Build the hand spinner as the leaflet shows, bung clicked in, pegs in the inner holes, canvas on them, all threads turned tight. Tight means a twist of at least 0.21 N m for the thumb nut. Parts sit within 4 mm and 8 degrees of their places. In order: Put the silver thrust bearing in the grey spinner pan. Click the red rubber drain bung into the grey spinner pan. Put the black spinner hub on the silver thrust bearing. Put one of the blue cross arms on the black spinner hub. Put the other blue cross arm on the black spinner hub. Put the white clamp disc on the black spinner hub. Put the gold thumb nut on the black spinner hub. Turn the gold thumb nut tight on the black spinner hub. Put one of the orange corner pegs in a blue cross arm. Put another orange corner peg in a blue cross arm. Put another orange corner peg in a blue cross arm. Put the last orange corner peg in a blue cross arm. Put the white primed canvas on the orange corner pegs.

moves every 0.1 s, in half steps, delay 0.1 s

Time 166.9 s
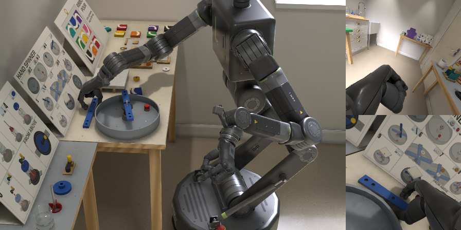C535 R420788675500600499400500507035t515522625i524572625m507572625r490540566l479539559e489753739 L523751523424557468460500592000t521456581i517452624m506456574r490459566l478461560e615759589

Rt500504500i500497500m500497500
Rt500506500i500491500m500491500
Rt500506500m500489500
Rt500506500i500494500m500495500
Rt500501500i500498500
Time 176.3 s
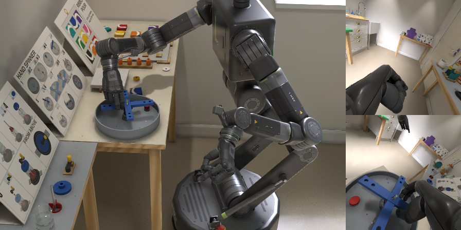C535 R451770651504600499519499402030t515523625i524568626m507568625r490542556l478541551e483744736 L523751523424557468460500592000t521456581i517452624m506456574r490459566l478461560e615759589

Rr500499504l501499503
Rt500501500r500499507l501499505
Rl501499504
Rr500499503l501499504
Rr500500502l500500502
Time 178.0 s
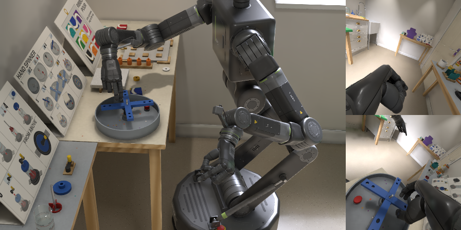C535 R451759658503600499516499401032t515523625i524570626m507571625r490540566l478539559e481742743 L523751523424557468461500592000t521456581i517452624m506456574r490459566l478461560e615759589

R541496568500508500500
R539502559
R530504545500504498500
R520504528
R511502515
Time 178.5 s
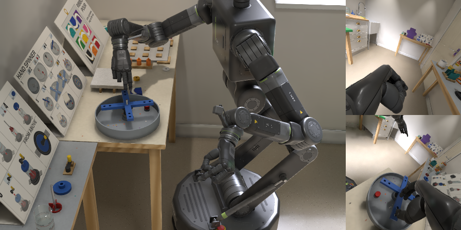C535 R460759672502600499511498401032t515523625i524570626m507571625r490540566l478539559e486746756 L523751523424557468460500592000t521456581i517452624m506456574r490459566l478461560e615759589

hold
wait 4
R498500502
hold
hold
hold
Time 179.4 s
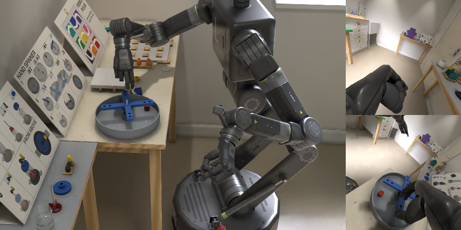C535 R460759673503600499511499401032t515523625i524571626m507571625r490540566l478539559e487747757 L523751523424557468460500592000t521456581i517452624m506456574r490459566l478461560e615759589

Rt500499500i500502500m500499500
Rt499492501i498510502m499491494
Rt499479501i496523501m498480479
Rt500471499i494528498m499476461
Rt501474497i494523496m501485461
Ri495512497m501496477
Rm501498492
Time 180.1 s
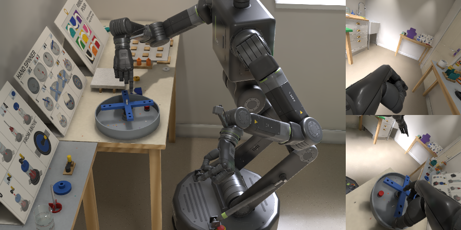C535 R460759673503600499511499401067t515492624i517604624m506544581r490540566l478539559e487747757 L523751523424557468460500592000t521456581i517452624m506456574r490459566l478461560e615759589

Rm500500495
Rm500500496
hold
hold
hold
R501500508500502500500t500511502i500489502
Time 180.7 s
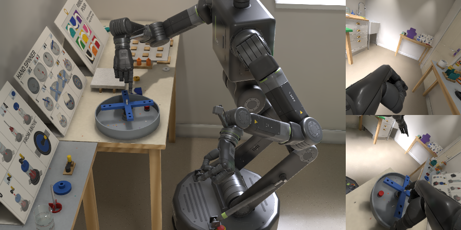C535 R460759673503600499511499401072t515488623i515606624m506544574r490540566l478539559e487747757 L523751523424557468460500592000t521456581i517452624m506456574r490459566l478461560e615759589

R505502518t500515501i500483500
R513508535500504500500t500515498i500485496
R520512550500506500500t500511492i500489489
R529518569500508500500t500511485i501489484
R535520585500510500500t500509485i500495491
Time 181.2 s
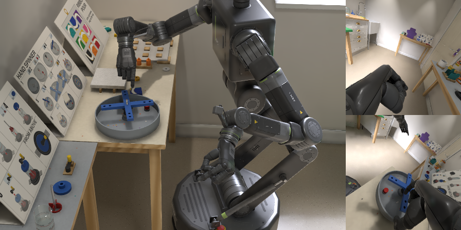C535 R464761682503600499506499400037t516511616i515581614m506544574r490540566l478539559e491749766 L523751523424557468461500592000t521456581i517452624m506456574r490459566l478461560e615759589

R540524596500510500500t500504491i500497494
R542526602502510500500t500502499i500499500
R542528602502510500500t500506500i501493498m500500498r500500498l501500499
R544526604500512500500t500502500i500499500m500499500r501500500l501500500
R544526602500512500500t501506498i501495498m500500498r500500499l500500499
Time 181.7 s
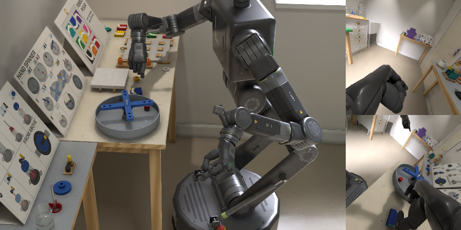C535 R474767704502600499498499400026t516518608i516574608m506544573r490540565l479539559e505750786 L523751524424557468461500592000t521456581i517452624m506456574r490459566l478461560e615759589

R544528604502512500500t500498498i500503499m500500501r500500501l500500501
R542528602502512500500t500498499
R540528600500512500500
R533522583500508500500i500501500e576382572
R527518568502506500500e546356556
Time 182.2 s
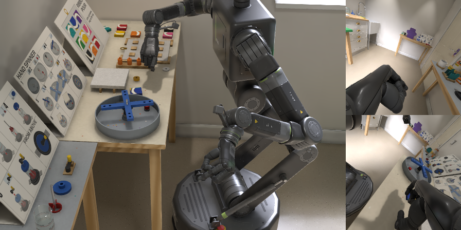C535 R484774729500600499487499401028t516517607i516577607m506544574r490540566l479539560e530735811 L524751524424557468461500592000t521456581i517452624m506456574r490459566l478461560e615759589

R522516554500506498500e509324535
R524516554500506498500e489292513
R527520566500508500500e489304491
R530522579502510502500
R527522582502512502500
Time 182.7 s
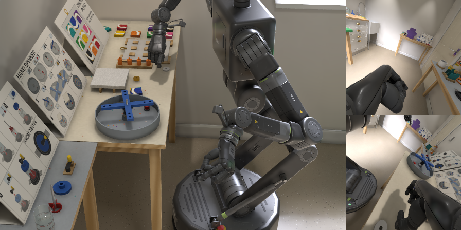C535 R492779746500600500481500402028t516517607i516577607m506544574r490540566l479539560e535686817 L523751524424557468460500592000t521456581i517452624m506456574r490459566l478461560e615759589

R528520575500510500500
R523520558500506500500
R517518541500504500500
R508512523
R503506510
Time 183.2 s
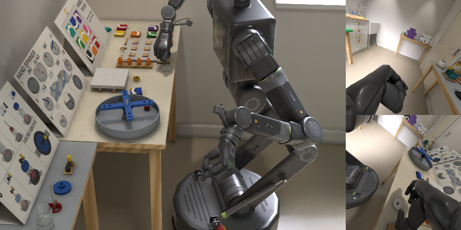C535 R497783759499600499476499403028t516517607i516577607m506544574r490540566l479539560e542680817 L524751524424557468461500592000t521456581i517452624m506456574r490459566l478461560e615759589

hold
hold
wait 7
R498500498
R498500496
hold
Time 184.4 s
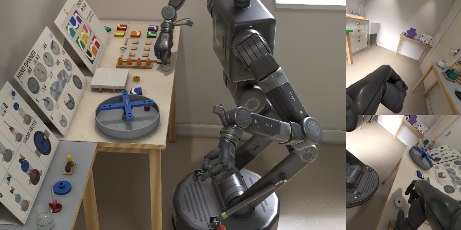C535 R498784760500600500476500403028t516517607i516577607m506544574r490540566l479539560e542681818 L524751524424557468460500592000t521456581i517452624m506456574r490459566l478461560e615759589

hold
hold
R496502496
R495508492
R491520487
R491530487
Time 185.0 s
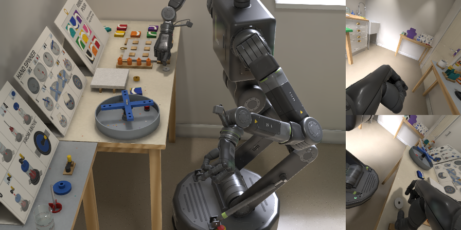C535 R497785759500600500476500403028t516517607i516577607m506544574r490540566l479539560e541681818 L524751524424557468460500592000t521456581i517452624m506456574r490459566l478461560e615759589

R491536489
R495538494502502500500
R496530496
R498520498
R498508498500500500500
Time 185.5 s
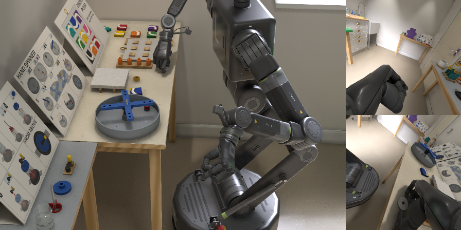C535 R496793757500600500475500403028t516517607i516577607m506544574r490540566l479539560e538690819 L523751524424557468460500592000t521456581i517452624m506456574r490459566l478461560e615759589

hold
Rt500499500
Rt500502500i500498501
Rt501508500i501492501
Rt501511500i501488501
Rt501507500i501494500
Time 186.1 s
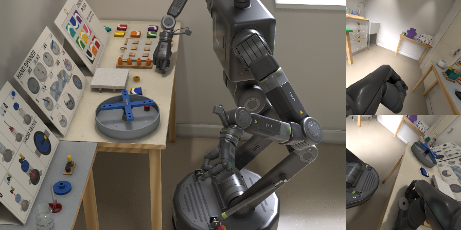C535 R496793756500600500475500403021t517523607i517572607m506544574r490540566l479539560e537691819 L524751524424557468460500592000t521456581i517452624m506456574r490459566l478461560e615759589

Rt500499499i500500499m500500499r500500499l500500499
Rt500501498i500498498m500500497r500500497l500500497
Rt500504498i501494498l501500497
Ri501495499m500500497r500500497
Rt501508498i501493498m500500497r500500497l501501498
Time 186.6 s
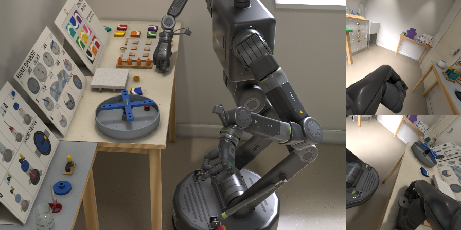C535 R496794757500600500475500403016t517526605i517568606m506544571r490540563l479539557e537691819 L524751524424557468460500592000t521456581i517452624m506456574r490459566l478461560e615759589

Ri501492498m500500497l500500498
R498500500m500500497r500500497l500500498
Rt501508498m500500497l500500498
R498496500m500500497r500501497l500501498
R498490500m500500497l500501498
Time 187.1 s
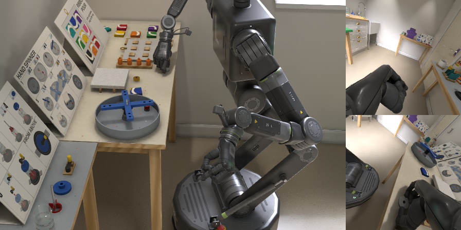C535 R496793757500600500475500403015t517526606i517568607m506544566r490540559l479540554e537691819 L524751524424557468460500592000t521456581i517452624m506456574r490459566l478461560e615759589

R493482491
R486478479m500501498r500501498l500501498
R475474460
R463470439
R454466420498498500500r499501499
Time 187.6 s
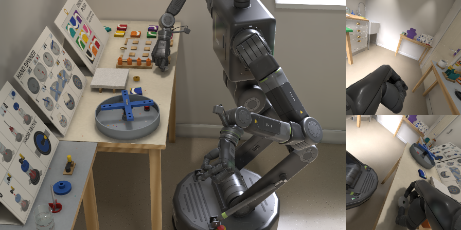C535 R493789751500600500475500403016t517526607i517568607m506545563r490542556l478541551e536693819 L524751524424557468460500592000t521456581i517452624m506456574r490459566l478461560e615759589

R447464407
R446462403500502500500e492694479
R442462401e466698449
R444464399
R446464393
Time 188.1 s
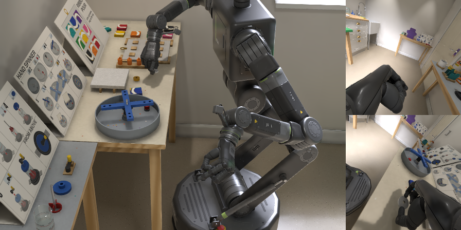C535 R480780729500600500475500403016t517526607i517568607m506545563r490542556l478541551e529734811 L524751524424557468461500592000t521456581i517452624m506456574r490459566l478461560e615759589

R451466392
R452468394
R453468392
R454470394
R457470392
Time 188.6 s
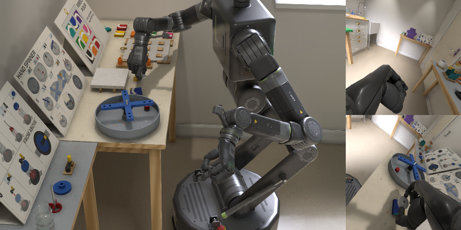C535 R470773705500600500475500403016t517526607i517568607m506545563r490542556l478541551e510749792 L523751524424557468460500592000t521456581i517452624m506456574r490459566l478461560e615759589

R459472392
R461474390
R463478389
R466482395
R472484403
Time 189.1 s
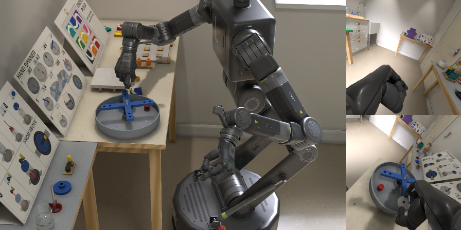C535 R459766675501600500475501403016t517526607i517568607m506545563r490542556l478541551e490750760 L523751523424557468460500592000t521456581i517452624m506456574r490459566l478461560e615759589

R480490424
R487496443
R491502463
hold
R498502496
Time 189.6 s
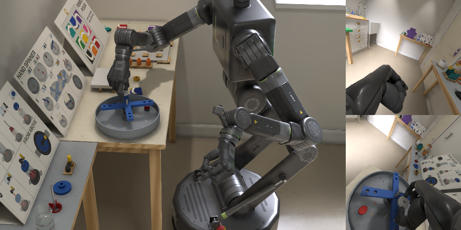C535 R455765659500600500475501403016t517526607i517568607m506545563r490542556l478541551e486748747 L523751523424557468460500592000t521456581i517452624m506456574r490459566l478461560e615759589

hold
hold
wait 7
R500498504
hold
hold
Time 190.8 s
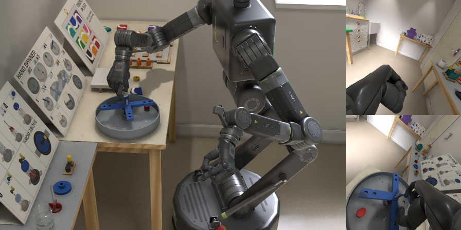C535 R455765659500600500475500403016t517526607i517568607m506545563r490542556l478541551e486748748 L523751523424557468460499592000t521456581i517452624m506456574r490459566l478461560e615759589

hold
R502500498
R505500490500500498500t499509496r500501500
R512500479500500496500
R514500473500500496500
R512504477500500496500
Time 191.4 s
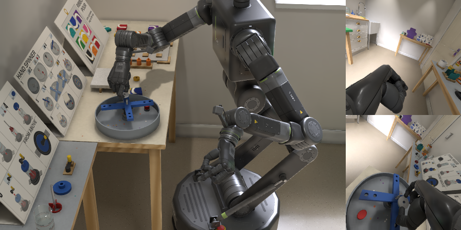C535 R457765656502600500475501403016t516526606i517568607m506545563r490543556l478541551e486749745 L523751523424557468460500592000t521456581i517452624m506456574r490459566l478461560e615759589

R507506487
R502506496500500498500
hold
hold
hold
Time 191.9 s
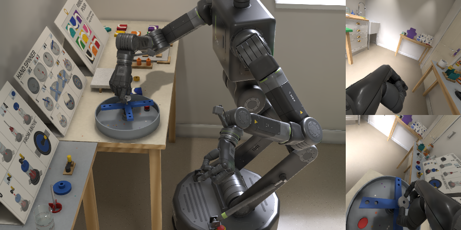C535 R458766653504600501475502403016t516526606i517568608m506545563r490543556l478541551e486749743 L523751523424557468460500592000t521456581i517452624m506456574r490459566l478461560e615759589

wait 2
Rt501508497
R500500500
hold
R500502502
hold
R500502502
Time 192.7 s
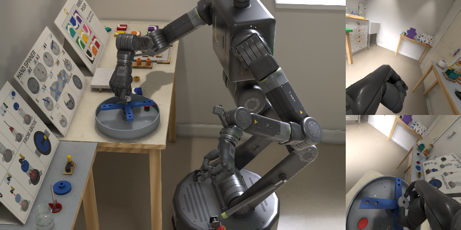C535 R458766653504600501475501403016t516526606i517568607m506545563r490543556l478541551e486749743 L523751523424557468460500592000t521456581i517452624m506456574r490459566l478461560e615759589

hold
R500502502
hold
R498502502
R498502502
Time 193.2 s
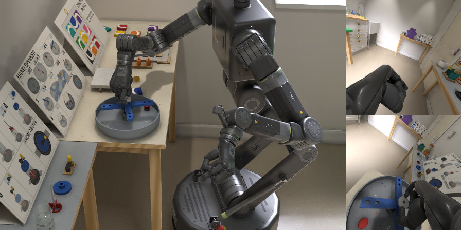C535 R459767653504600501475501403016t516526606i517568607m506545563r490543556l478541551e486749743 L523751523424557468460499592000t521456581i517452624m506456574r490459566l478461560e615759589

R500504502
R500506502
R500508502
R500510502
R500510502
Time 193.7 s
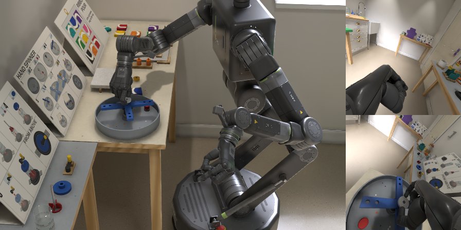C535 R459769653504600501475501403016t516526606i517568607m506545563r490543556l478541551e487750743 L523751523424557468460500592000t521456581i517452624m506456574r490459566l478461560e615759589

R498508502
R498508502
R500508500
R500506500
hold
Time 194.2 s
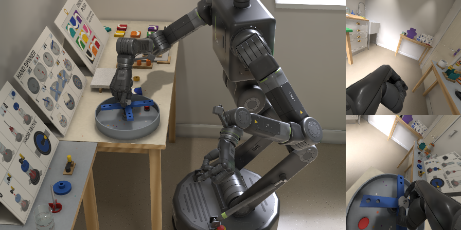C535 R459771653504600501475502403016t516526606i517568607m506545563r490543556l478541551e488751744 L523751523424557468460500592000t521456581i517452624m506456574r490459566l478461560e615759589

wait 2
Rt501504499i501496499
Rt499500500i500499500
Rt500499500i500501500
Rt500498500i500502500
Rt500497500i500503500
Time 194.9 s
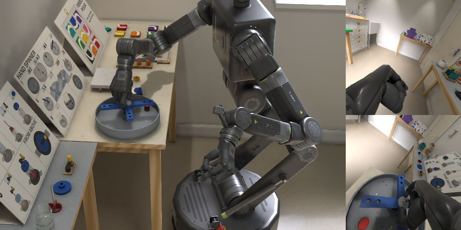C535 R459771653504600501475501403017t516525606i517569608m506545563r490543556l478541551e488751743 L523751523424557468460500592000t521456581i517452624m506456574r490459566l478461560e615759589

Rt499496500i499504500m500500501r500499501l500500501
Rt499495500i499505500m500499505r500498503l500499503
Rt500496500m500498507r500498506
Rm500499507r500500505l501498505
Rm500500506r500500503l500500503
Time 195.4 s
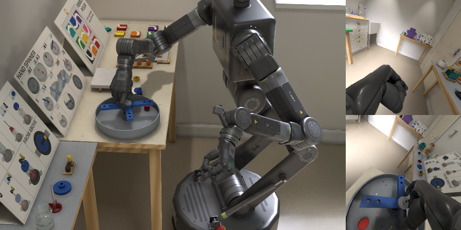C535 R459771653504600501475501403025t516519606i516575608m506543568r490541559l478541553e488751743 L523751523424557468460500592000t521456581i517452624m506456574r490459566l478461560e615759589

Rr500500502l500500503
Rr500500502
Rr500500502l501500502
Rr500500502
hold
Rr500499501l500499501
R500494502r500499501
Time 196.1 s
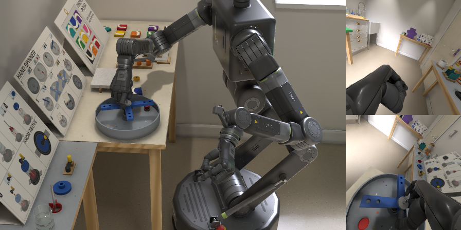C535 R459771653504600501475501403026t516518606i516575608m506543574r490541565l479540559e488751743 L523751523424557468460500592000t521456581i517452624m506456574r490459566l478461560e615759589

R500486502
R498476504
R500470506500498500500
R500464520
R503462538500496500500
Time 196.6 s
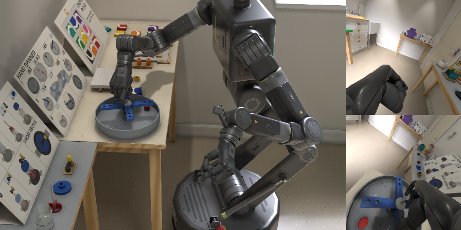C535 R459767654503600501476501403026t516518606i516575608m506543574r490540566l478539559e487750743 L523751523424557468460500592000t521456581i517452624m506456574r490459566l478461560e615759589

R503464564
R505472585500496502500
R506488601500494500500
R507500607500492500500
R505512607500494500500
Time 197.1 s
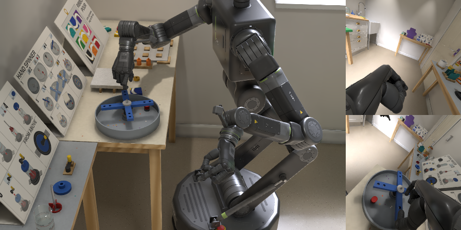C535 R460761675502600500480501402026t516518606i516575608m506543574r490540566l478539559e489748761 L523751524424557468461500592000t521456581i517452624m506456574r490459566l478461560e615759589

R506518599500494500500
R505520583
R505516567500496500500
R500506544
R500500526
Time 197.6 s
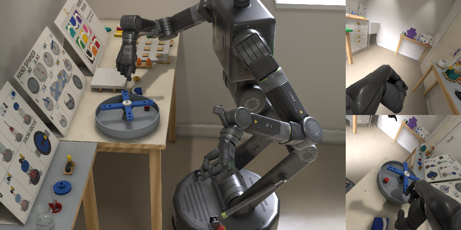C535 R461764693501600500484500401026t516518606i516575608m506543574r490540566l478539559e498748778 L524751524424557468461500592000t521456581i517452624m506456574r490459566l478461560e615759589

R497496510
R498498504
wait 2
Rt500499501i500501502m500500501
Rt501495508i500508510m500501512
Rt503485516i502519516m499509532
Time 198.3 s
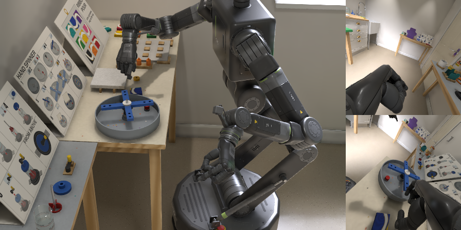C535 R461764695502600500484501401027t516518607i516576610m506543575r490540566l478539559e498748779 L523751523424557468460500592000t521456581i517452624m506456574r490459566l478461560e615759589

Rt500476515i506525513m499538546
Rt500476507i505517505m501559535
Rt498487501i505506501m501545516
Rt498494499i503502499m501527502
Ri502504499
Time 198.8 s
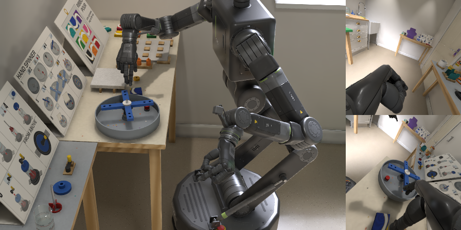C535 R461764695502600500484501401096t517489624i522602625m506599626r490540566l478539559e498748778 L523751523424557468460500592000t521456581i517452624m506456574r490459566l478461560e615759589

hold
hold
R499502510500498500500t500505501i500490501m500495499
R500506520t500511501i500485501m500489499
R503512540500498500500t500513501i500487500m500488500
